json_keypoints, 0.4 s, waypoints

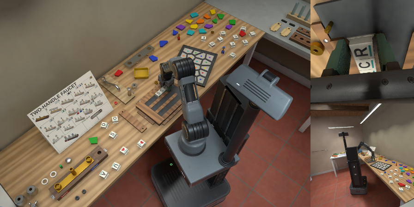R -5 -451 32, 0 -1 -100, -37 93 0, 45. Base. Camera 520 523 1419, -24 -52 -82, -90 43 -1
{"arm": {"points": [-4.6, -450.3, 152.2, 7.3, -481.1, 32.3, -16.5, -420.6, 32.0]}, "base": [0.0, 0.0, 0.000]}

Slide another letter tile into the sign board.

{"arm": {"points": [12.1, -437.7, 190.4, 24.6, -468.3, 70.5, -0.3, -408.3, 70.2]}}
